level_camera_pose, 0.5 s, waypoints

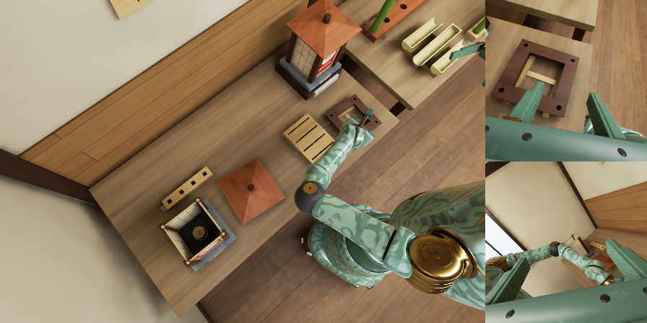R 593 648 452, -95 7 -30, -25 35 90, 110. L 477 1056 463, 53 70 47, 67 0 -75, 62. Base. Camera 1215, 1 96 29, 100 -1 0
R648662363405507470475535590110 L619764366553570547567500425062 B500500500

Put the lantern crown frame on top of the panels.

L631781373558571541559499419062
